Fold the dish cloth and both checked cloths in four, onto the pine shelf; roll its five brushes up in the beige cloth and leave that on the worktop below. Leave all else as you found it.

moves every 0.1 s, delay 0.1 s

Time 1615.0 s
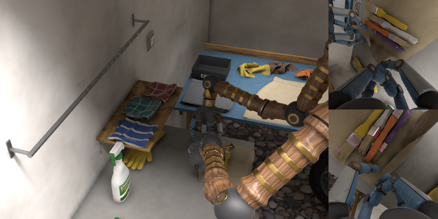C536 R546820623490594467405501532044t500470675i475500613m500535679r515500652e636752583 L536804572492581559585537461000t500505675i475500613m499488679r515500652e547716432

R500499500 L496504497
L496504497
L496503497
L495504497
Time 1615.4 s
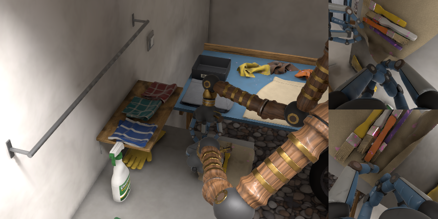C536 R545820623490594467405501532044t500470675i475500613m500535679r515500652e635752583 L533806571492581559585537461000t500505675i475500613m499488679r515500652e547716431

R500499500 L495504497
L496504497
R500499501 L496504498
L495504498
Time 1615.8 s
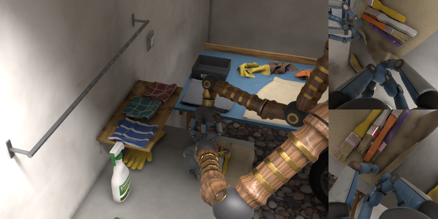C536 R545820623490594467405501532044t500470675i475500613m500535679r515500652e635752583 L531808570492581559585537461000t500505675i475500613m499488679r515500652e546715431

L495504498e493494504
R500499500 L496504498e493494504
L497503498e496497504
L498503498e498499503
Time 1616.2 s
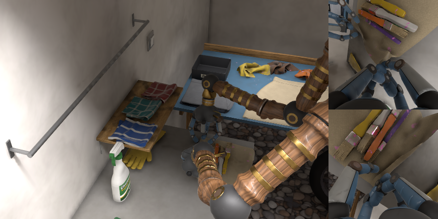C536 R545820623490594467405501532044t500470675i475500613m500535679r515500652e635752583 L528811569492581559585537461000t500505675i475500613m499488679r515500652e544713432

L498503499
L499502500
L500500500
hold
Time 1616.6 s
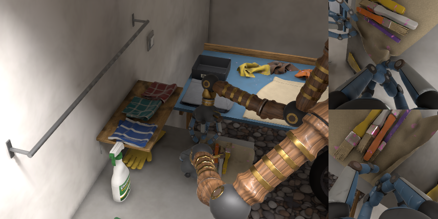C536 R545820623490594467405501532044t500470675i475500613m500535679r515500652e635752583 L527812569492581559585537461000t500505675i475500613m499488679r515500652e544713432

hold
R500500497
R499500494501501501500
R498500492502501503500
R498500491502501503500
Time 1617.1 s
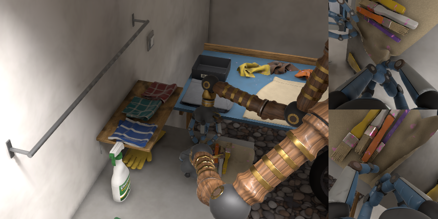C536 R544820622489594468405500533044t500470675i475500613m500535679r515500652e635752582 L527812569492581559585537461000t500505675i475500613m499488679r515500652e544713432

R499501491502501503500
R498501490502501504500
R498501490502502504500
R497500490501502504500
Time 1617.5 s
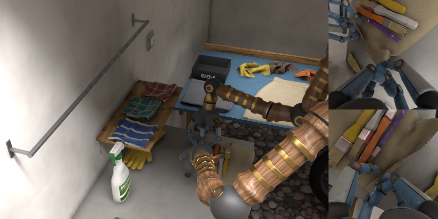C536 R542821617484595472406494534044t500470675i475500613m500535679r515500652e641753582 L527812569492581559585537461000t500505675i475500613m499488679r515500652e544713432

R497500490501501503500
R497500492502501503500
R498500494501501503500
R499500495501500502500
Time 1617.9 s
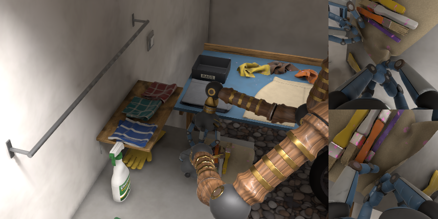C536 R540821614479594474407489536044t500470675i475500613m500535679r515500652e646754581 L527812569492581559585537461000t500505675i475500613m499488679r515500652e544713432

hold
R501499499500500501500
hold
hold
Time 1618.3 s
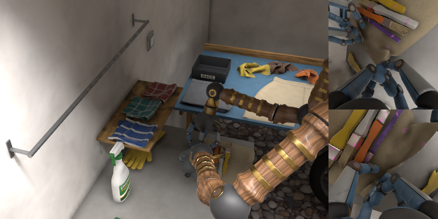C536 R540821613478594475407488536044t500471675i475500613m500535679r515500652e648754582 L527812569492581559585537461000t500505675i475500613m499488679r515500652e544713432

hold
Rt500509501m500498500
Rt500505504
Rt500505504
Rt500508501
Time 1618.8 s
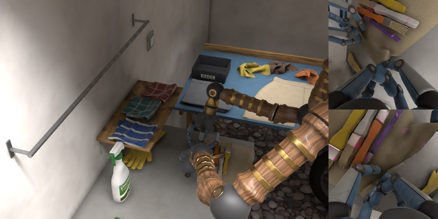C536 R540821613478594475407488536038t500476677i475500613m500533679r515500652e648754582 L527812569492581559585537461000t500505675i475500613m499488679r515500652e544713432

Rt500510499
Rt500513497
Rt500512496
Rt500505498
